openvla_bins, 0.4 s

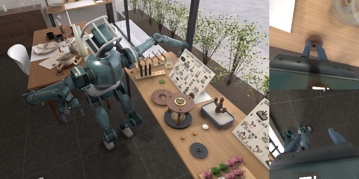R -381 173 1116, 7 75 65, -88 35 -32, 97. L 484 -256 1798, 7 75 66, -44 -57 69, 23. Base. Camera 1053, -7 -75 -66

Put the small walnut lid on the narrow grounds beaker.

128 128 128 128 128 128 224 127 116 117 128 128 128 31 128 128 128
